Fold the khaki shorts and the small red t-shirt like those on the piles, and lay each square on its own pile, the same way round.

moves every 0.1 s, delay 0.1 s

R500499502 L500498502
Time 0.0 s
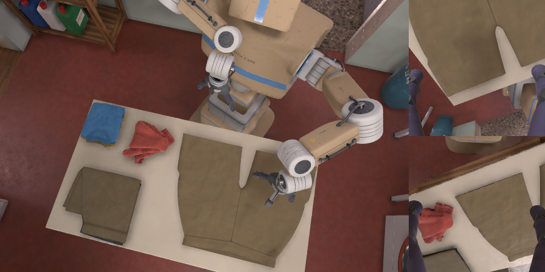C575 R512738350500600500580500440126t500426646i500574647e482662398 L560747269500600500420500560126t500575646i500426647e602671305

B500500502
B500500509
L500499502 B500500518
B500500527
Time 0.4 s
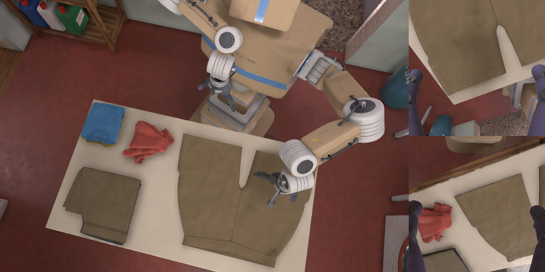C575 R513738349500600500581500441126t500426646i500574647e482662397 L562747269500600500419500559126t500575646i500426647e603671306

B500500536
B500500545
B500500553
B500500558
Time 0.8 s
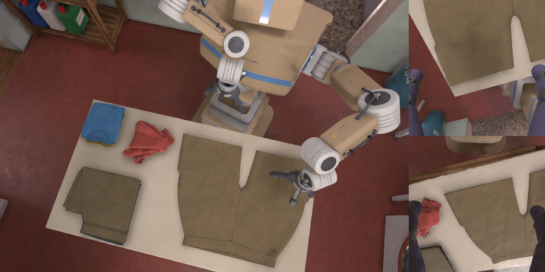C575 R520738345500600500587500451126t500426646i500574647e484662390 L579747272500600500413500549126t500575646i500426647e614671312

B500500564
B500500570
B500500573
B500500578
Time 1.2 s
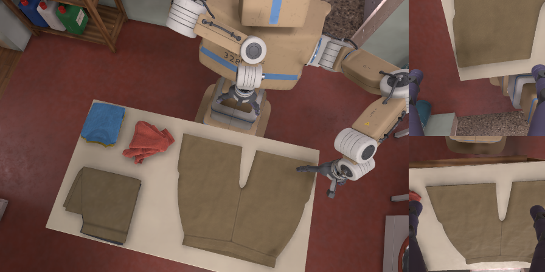C575 R534738340500600500595500469126t500426646i500574647e488662378 L606747280500600500405500531126t500575646i500426647e631671325

B500500582
B500500581
B500500582
B500500580
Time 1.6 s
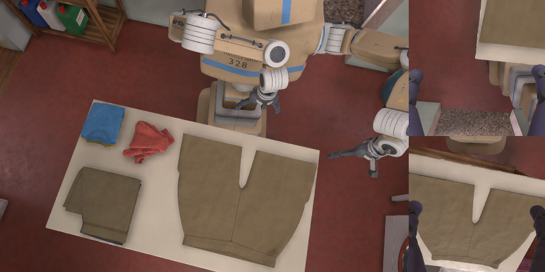C575 R553738338500600500600500497126t500426646i500574647e501662360 L639747300500600500400500503126t500575646i500426647e653671353

B500500578
B500500577
B500500571
B500500568
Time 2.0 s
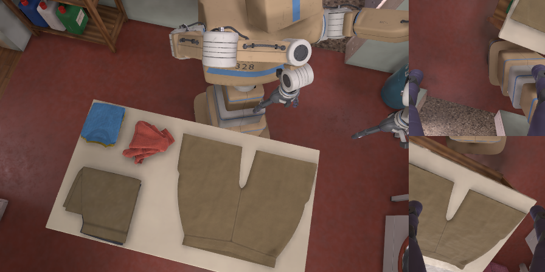C575 R569738341500600500598500520126t500426646i500574647e513662350 L662747323500600500402500480126t500575646i500426647e663671378

B500500563
B500500555
B500500547
B500500540
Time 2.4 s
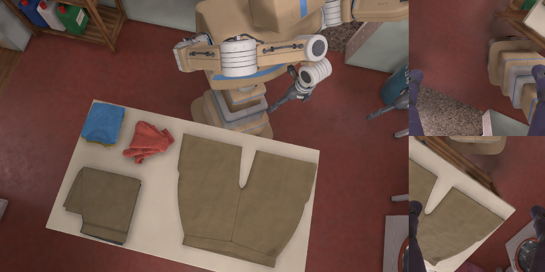C575 R580738344500600500594500535126t500426646i500574647e522662345 L674747341500600500406500465126t500575646i500426647e666671393

B500500532
B500500523
B500500514
B501501505
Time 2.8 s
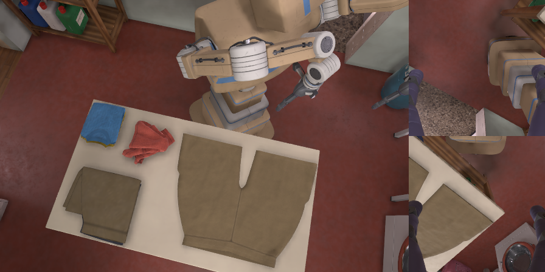C575 R586738347500600500590500543126t500426646i500574647e529662343 L680747353500600500410500457126t500575646i500426647e667671406

B506505501
B515512500
B524520499
B531525499
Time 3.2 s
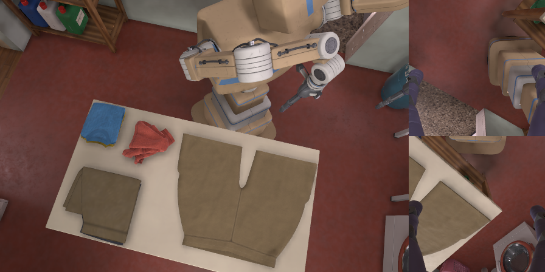C575 R592738344500600500590500543126t500426646i500574647e537663339 L686746350500600500410500457126t500575646i500426647e674671402

B535528500
B536529500
B534527500
B528522500
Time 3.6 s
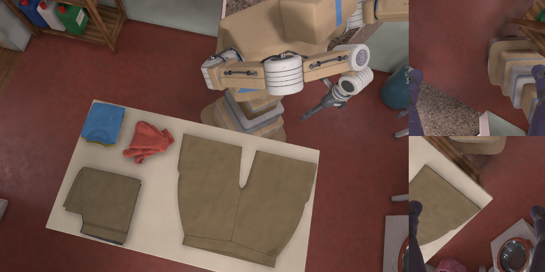C575 R611739335499600500590500543126t500426646i500574647e554663331 L705747341500600500410500457126t500575646i500426647e692671395

B519515500
B509507500
hold
hold
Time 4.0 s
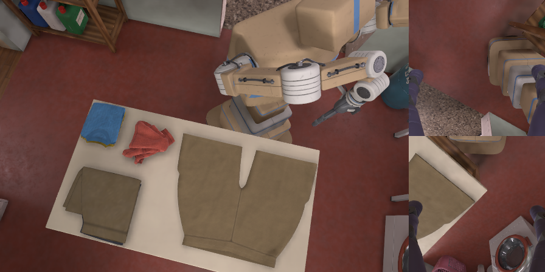C575 R616738332500600500590500543126t500426646i500574647e559662328 L710747338500600500410500457126t500575646i500426647e697671392

hold
hold
hold
hold
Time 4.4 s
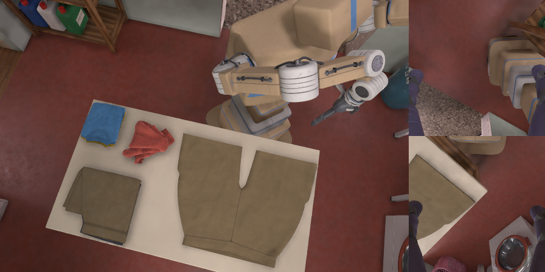C575 R616738333500600500590500543126t500426646i500574647e560663328 L710747338500600500410500457126t500575646i500426647e697671392

hold
hold
R498502501e504506498 L498502501
R499508500e506516495 L499508501e502513496
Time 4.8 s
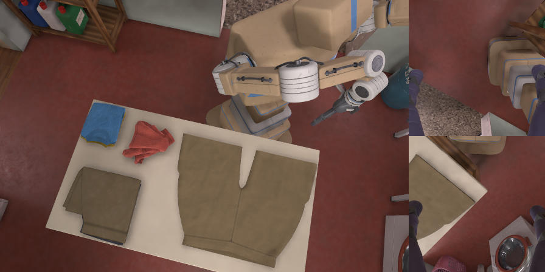C575 R616739333500600500590500543126t500426646i500574647e560663328 L710747338500600500410500457126t500575646i500426647e697672392

R499515500e507524494 L499515500e503521496
R498521500e507529493 L499521500e504526496
R498525501e507532491 L498524501e505528497
R498525501e507532492 L498525502e505529497
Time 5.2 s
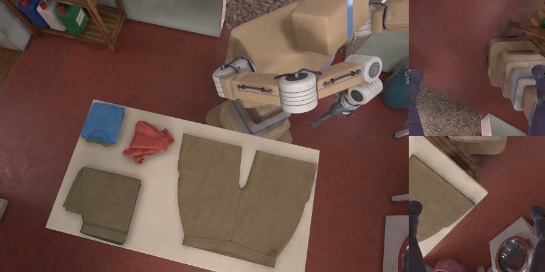C575 R616748333500600500590500543126t500426646i500574647e562675324 L710757338500600500410500457126t500575646i500426647e700682391

R498521501e505527496 L498521501e503526496
R498519501e503523499 L498518501e501522496
R498519501e503522500 L498518501e500521497
R498520501e503522500 L498519501e500522497
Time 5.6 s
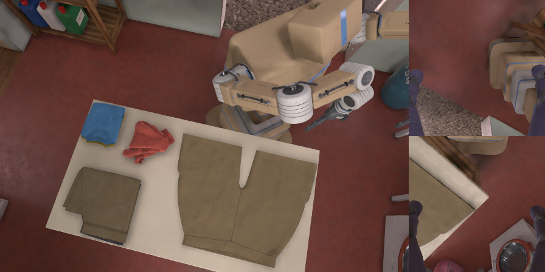C575 R616758333500600500590500543126t500426646i500574647e563686322 L710766338500600500410500457126t500575646i500426647e701692391

R498520501e502522499 L498520501e500523496
R498520501e502522499 L499520501e501522497
R498520501e502522499 L499519501e501522497
R498518501e502520500 L498517500e500520497
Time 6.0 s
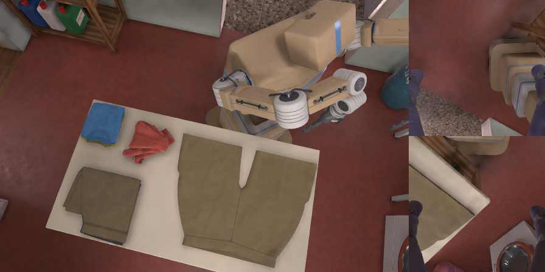C575 R616767333500600500590500543126t500426646i500574647e563695321 L710775338500600500410500457126t500575646i500426647e701701391

R498514501e501518502 L498513501e498518497
R498506501e500510503 L498505501e498511497
hold
hold
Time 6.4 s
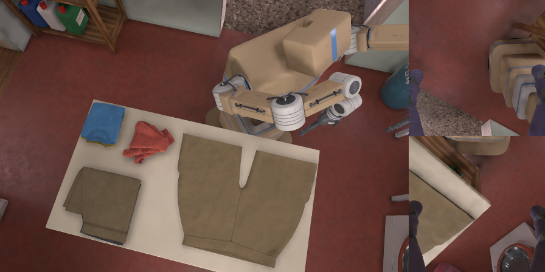C575 R616771333500600500590500543126t500426646i500574647e563700322 L710779338500600500410500457126t500575646i500426647e701706391

hold
R499500500
Rt500501500i500499500 Lt500499500i500501500
R497500497500498501500t500512500i500488500 L496500500500501500500t500488500i500512500
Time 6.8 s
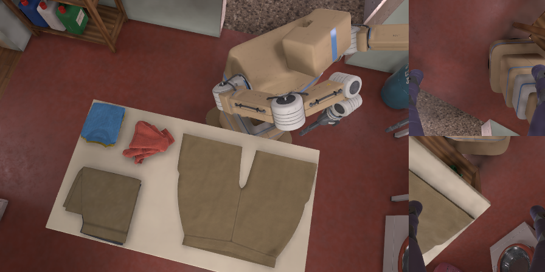C575 R616771333500600500590500543126t500426646i500574647e563700322 L710779338500600500410500457126t500575646i500426647e701706391

R494502490499494502500e498496503 L491500498499502500500
R492504483499490503500t500510499i500490499e495492506 L486501495498503500500t500489500i500511500e497497499
R490505477499486504500t500507499i500490499e495491508 L481503494498504500500t500493500i500511500e494494499
R488505474499484505500t500506500i500489500e497492509 L479504493498504500500t500494500i500511500e496496498
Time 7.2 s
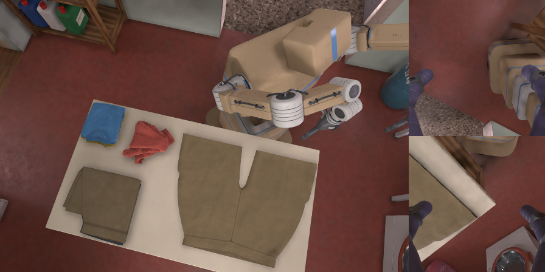C575 R613773326495600499583505556102t500440646i500559647e561697324 L705780336500600498408499461103t500560646i500441647e700705392

R488505473498484505500t500506500i500488500e500495508 L479503492498505500500t500495500i500511500
R489505474498484505500t500506500i500488500 L480503493497505500500t500494500i500511500
R489506474498484505500t500507500i500488500 L480504493497505500500t500493500i500511500
R489505474498484505500t500508500i500488500 L480503493498505500500t500492500i500511500
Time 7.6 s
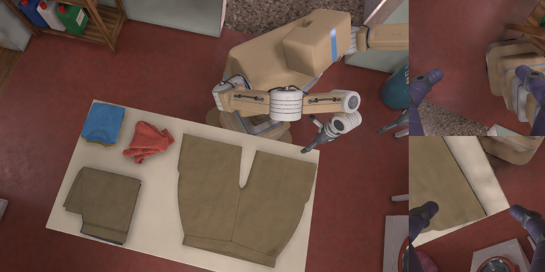C575 R609775314488599495566512574080t500448646i500544647e561696326 L697783333500600495405498468081t500552647i500455647e699705391

R488506473498484506500t500508500i500488500 L478503492498505500500t500492500i500512500
R487506473498484506500t500508500i500490500 L479504492497505500500t500492500i500512500
R488506474498484505500t500508500i500495500 L480503493497504500500t500492500i500505500
R489505474498484505500t500509500i500496500 L480503493498504500500t500493500i500505500
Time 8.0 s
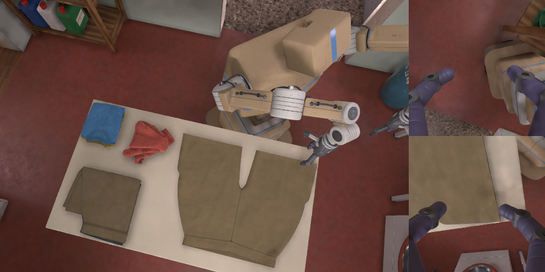C575 R604778303482598490548518586060t500457646i500533647e562696327 L689784330500600492404497474060t500543647i500467647e699705389

R488505473498484505500t500508500i500499500e507507495 L479504492498505500500t500489500
R489506474498484505500t500508499i500486497e506509492 L479503492497505500500t500496499i500509498
R488506473498484506500t500505500i500499500e505510491 L479503493497505500500t500486497i500523493
R488505474498484506500t500507499i500491498e504509492 L479503493498505500500t500494499i500506499
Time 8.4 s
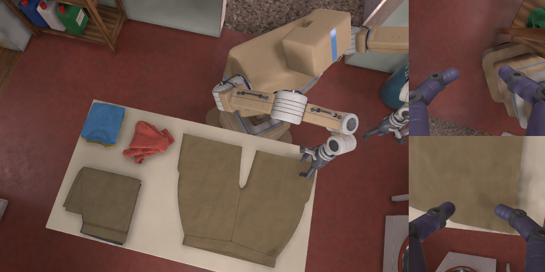C575 R599781290477596482521523595041t500468645i500525645e564699324 L679787326499599488402497482039t500532645i500477645e697706385

R488506474498483505500t500501500i500505501e502507492 L479504493498505500500t500499501i500492502
R488506474498484505500e501508490 L480503492498505500500
R488505474498484505500i500506501e501509488 L480503492497505500500
R489505473498484505500e500508489 L480503493497505500500t500501500
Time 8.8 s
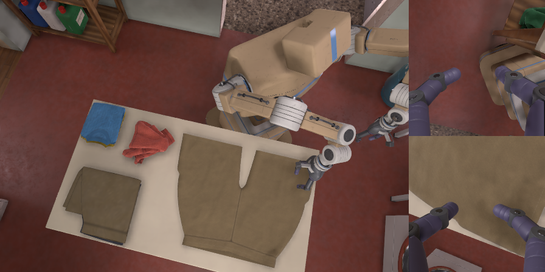C575 R594784278474593474495525597043t500469645i500529646e563702320 L671789322498599485401497489044t500531646i500471647e694706381

R488506474498484505500e499508488 L479504493498505500500i500499500
R488506474498484505500e497508487 L479503492498505500500
R488506473498484505500e496510485 L479503492497505500500
R488505473498484506500e495509486 L480503493497505500500
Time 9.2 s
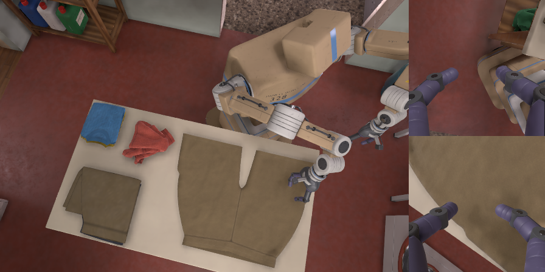C575 R590787267474591467473526593044t500469645i500530646e562704316 L663790319497598482400497496045t500531646i500470647e692706378

R488505475498484506500e493507488 L480504493498504500500
R488506475498484505500e492508486 L480504493498505500500
R488506474498484505500e491509485 L479503493498505500500
R488505474498484505500e490510484 L480503493497505500500
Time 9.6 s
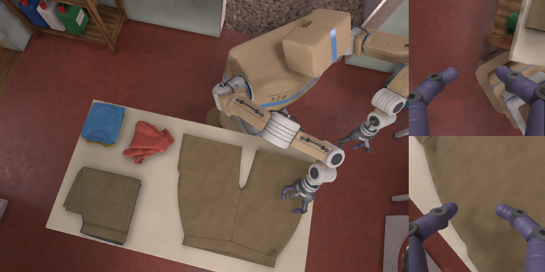C575 R585790255475588459450524583044t500469645i500530646e558707310 L655793316496598479400497503045t500531646i500470647e688707373

R488505473498483505500e487512482 L480504492497505500500
R488506474498483505500e487511483 L480504492498505500500
R488505474498484505500e487511484 L480503492498505500500
R489505475498484505500e486514483 L480503493497505500500
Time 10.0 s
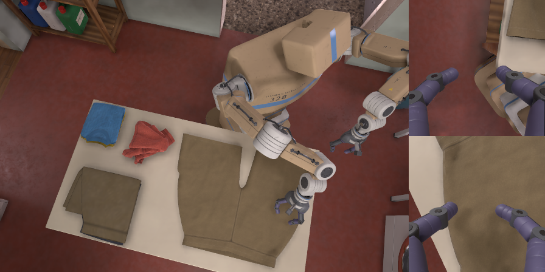C575 R579793242480585451427520566044t500469645i500530646e551711301 L645795311495597476401497512045t500531646i500470647e683708368

R489505473498484506500e483516483 L480504493497505500500
R488505474498484506500e483517483 L480503493497504500500
R488505474498484505500e482516484 L480503493498504500500
R489505474498484505500e481516486 L481503493498505500500
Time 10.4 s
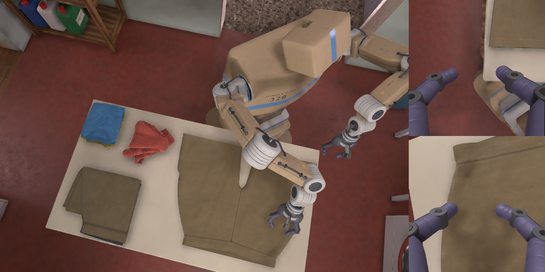C575 R575795231484583446414515548045t500469645i500530646e545716296 L638797308493596473402498518045t500531646i500470647e679709365

R489505474498483505500e482517486 L481504493497505500500
R489505474498483505500e483518487 L481504493497505500500
R489505474498484505500e483519489 L481503494497505500500
R488505474498484505500e484519490 L481503494498505500500
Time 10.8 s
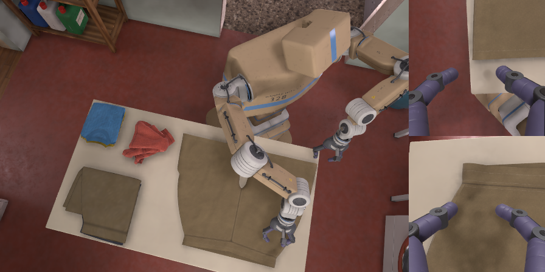C575 R570799217493581441403508522045t500469645i500530646e534725289 L628799304491595470404499526045t500531646i500470647e672711360

R489504474498484505500e485520491 L481503493498505500500
R490504477498485505500e488518493 L483503494498504500500
R492503483498488504500e492512496 L487502496498503500500
R496500491499492502500e497506498 L492501498498502500500
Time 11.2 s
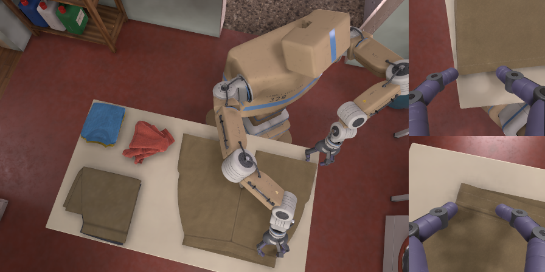C575 R565801208499579439400501503045t500469645i500530646e529730287 L621801301490594469405500532045t500531646i500470647e667713357

R499499497499497501500e501505499
hold
hold
hold
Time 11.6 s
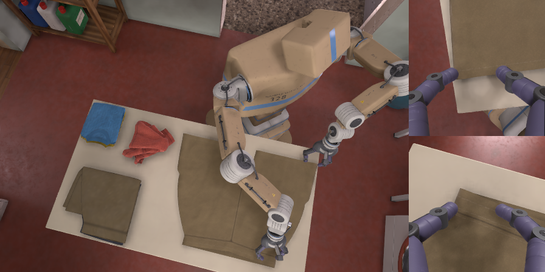C575 R565801205501579438400500499045t500469645i500530646e527731286 L620801301489594468406500533045t500531646i500470647e666713357

hold
R500497503
R500497504 L501497503
R500497504
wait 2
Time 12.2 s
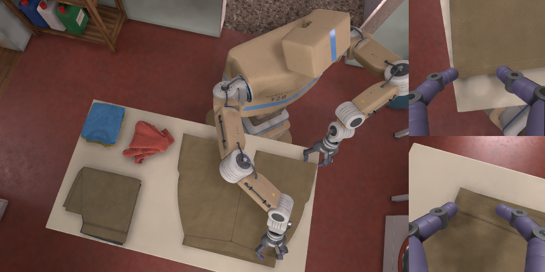C575 R565801206501579438400500499045t500469645i500530646e527731286 L620801301489594468406500533045t500531646i500470647e666713357

R500503500 L500504501
R501508499 L500509500
R501514498 L501514499500501501500
R501517497 L501518500
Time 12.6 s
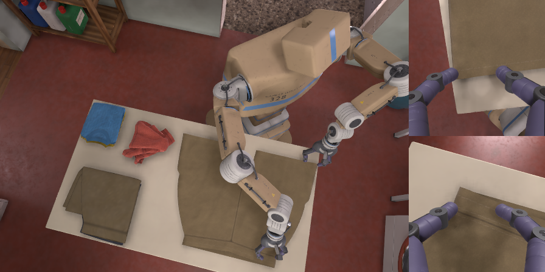C575 R565804205501579438400500499045t500469645i500530646e528733286 L620804301489594468406500533045t500531646i500470647e666715355

R502519496 L501519500
R501517496e509519498 L501518499
R500514497e507518498 L501515500
R500510499e506513499 L500511500
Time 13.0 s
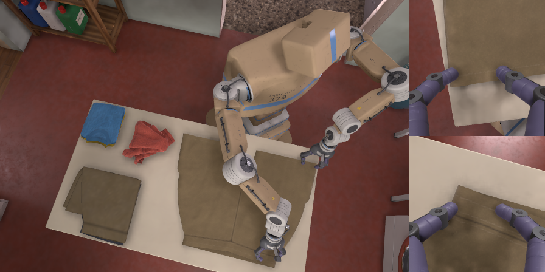C575 R565812203501579439400500499045t500469645i500530646e530740285 L620812300488594468406500534045t500531646i500470647e666721353

R501504501e504508500 L500505501
hold
L501499502
hold
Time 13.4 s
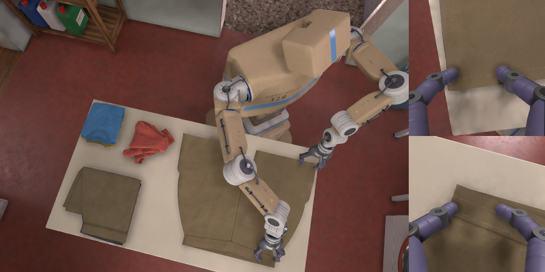C575 R566815202501579438400500499045t500469645i500530646e531742285 L620815300488594468406500534045t500531646i500470647e666722352

hold
R500499501 L500499501
L500500501
R500500501 L500501501
R500500501 L500501500
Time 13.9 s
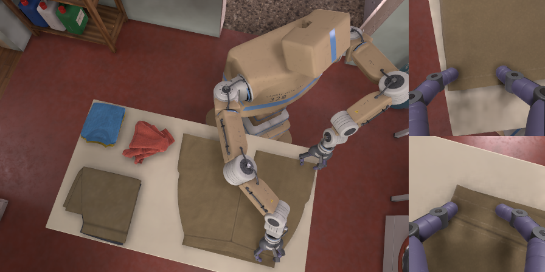C575 R566815202501579438400500499045t500469645i500530646e531742285 L620815300488594468406500534045t500531646i500470647e666722352

R500500500 L500501500
R500500500 L500501501
R500500501 L500501501
R499500501t500500501
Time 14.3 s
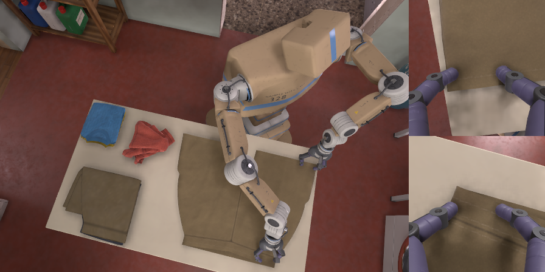C575 R566816201501579438400500499045t500469645i500530646e532743285 L620816299488594468406500533045t500531646i500470647e666723352

L500501501
hold
R500500501
Ri500501501
hold
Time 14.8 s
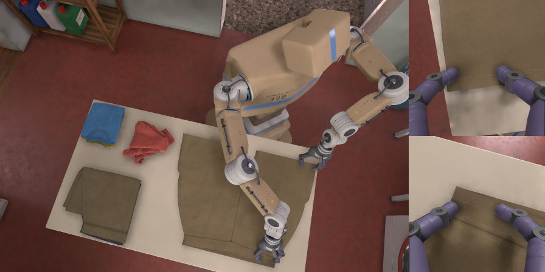C575 R566816201501579438400500499044t500469646i500530646e532743285 L620816299488594468406500533045t500531646i500470647e666723352

Li500499500
Rt500506500i500496501 Lt500495500i500505500
R498500501i500495500 L499501502
R497500501t500506500 L498501502t500495500
R497501501t500506500i500495500 L497501502t500495500i500505500
R497500501t500506500i500495500 L497501502t500495500i500505500
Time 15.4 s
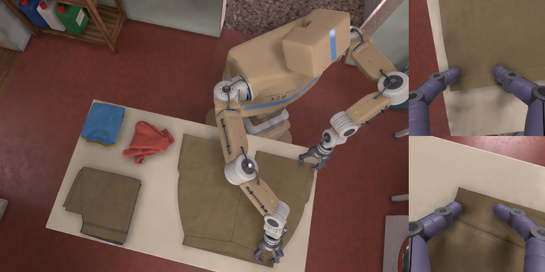C575 R565816201500579438400500499036t500475646i500527646e532743285 L619816299488594468406499534037t500527646i500474646e665723352

R497500501t500506499 L498502503t500495500
R497501501t500506499i500495500 L498501503t500495500i500505500
R497501501t500506499i500495500 L498502503t500495500i500505500
R496500501t500505500 L498502503t500495500
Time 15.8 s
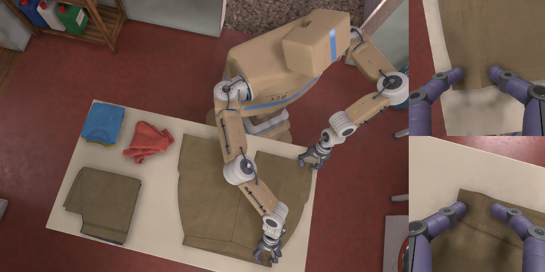C575 R564816201501579438400500499026t500480646i500523646e531743285 L618816300488594468406499534027t500521646i500478646e664723351

R496501501t500505500i500496500 L498502503t500495500i500505500
R497501501t500505500i500496500 L498501503t500496500
R496501501t500506500i500496501 L498502503t500496500i500505500
R496501501501500500500t500500499 L498502503t500496500i500505500
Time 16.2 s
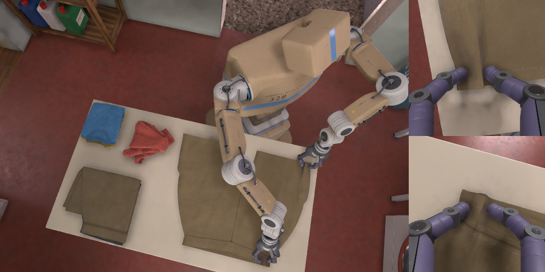C575 R563816201501579438400500499018t500484646i500519646e529743285 L617816300488594468406499533017t500516646i500482646e664723351

R496501501i500496500 L498502503t500496500
R496501501i500495500 L498502503t500496500i500505500
R496501501i500495500 L498501503t500496500i500505500
R496500501t500500501 L498502503t500496500i500505500
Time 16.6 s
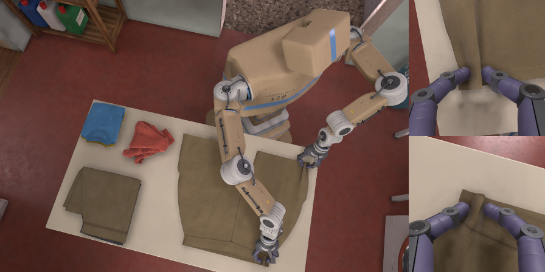C575 R561816201501579439400500499015t500482646i500514646e528743285 L616816300488594467406499533010t500512646i500485647e663723351

Ri500496500 Lt500495500i500506499
R499501501i500496501 Lt500495500i500501499
Rt500501499i500496500 L500502502t500499500i500503499
Ri500495500 Lt500489494i500520491
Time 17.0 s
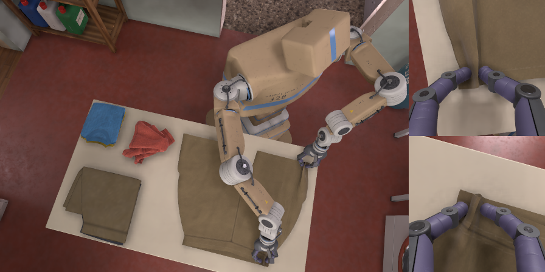C575 R561816201501579439400500499013t500481647i500511647e528742285 L615816301488594467406500533007t500509646i500486647e662723351

Ri500494500 L501502502t500479487i500535480
Rt500501500 Lt500472482i500543471
Rt500507498i500492496 Li500540472
R500501502t500519492i500476486
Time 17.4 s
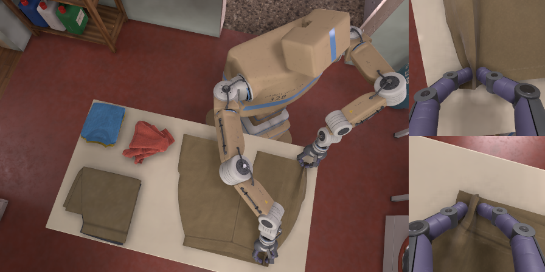C575 R560816201501579439400500499010t500481646i500507647e528742285 L615816300488594468406500534001t500506644i500489646e662723351

Rt500529486i500464474
Rt500529484i500463472
hold
L501500503
R499497502 L501498503
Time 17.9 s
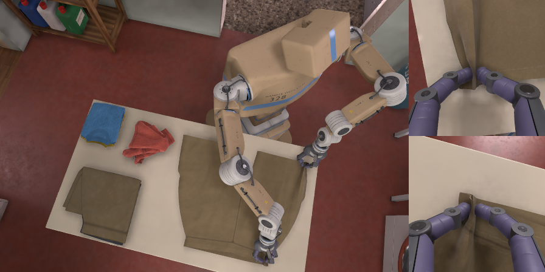C575 R561816201501579439400500499002t500485645i500504645e527742285 L615816301488594468406500534000t500506644i500489646e662723351

R498494502 L500494503
R497491502 L498490503
R497488502 L497487503
R497486503 L498486502
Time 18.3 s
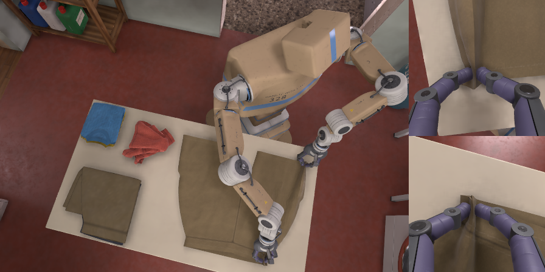C575 R560813201501579439400500499002t500486645i500504645e526741285 L614813301488594468406500534000t500506644i500489646e662721352

R497486503 L498486502
R498489502 L498488502
R498492502 L499490502
R499495502
